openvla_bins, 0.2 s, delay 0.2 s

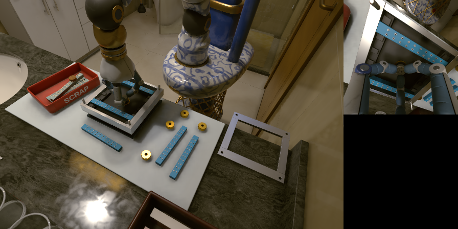R -144 -50 580, -4 64 76, 88 38 -28, 17, tips 0 -17 133, 15 8 132, -14 8 132. Camera 481, 4 -64 -77

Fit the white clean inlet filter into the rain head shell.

128 131 131 128 128 128 5 128 129 127 128 128 127 128 128 127
